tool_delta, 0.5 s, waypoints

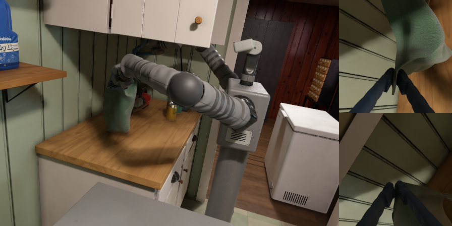R -173 133 1358, -83 41 37, 55 62 56, 4. L -236 273 1115, -46 52 72, 60 78 -18, 3. Camera 579, 4 32 95, 99 -14 0

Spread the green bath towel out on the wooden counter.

R494501537513494562503 L443431454523487526497
